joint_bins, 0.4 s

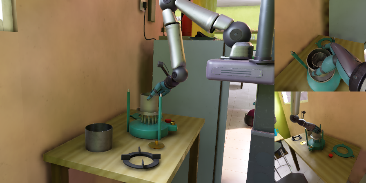R joints -4 64 8 129 35 -70 60, 477 0 210, 66 23 -72, 34 -94 1, 94, tips 14 -5 125, 21 105 124, 4 103 126, -13 99 122, -28 99 105. Torso joints 890. Base. Camera -120 1161 470, 50 -85 -18, -86 -51 2

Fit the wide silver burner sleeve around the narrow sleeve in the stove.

128 130 128 127 128 127 128 212 128 101 130 129 144 126 127 140 129 127 134 128 128 128 128 128 128 128 128
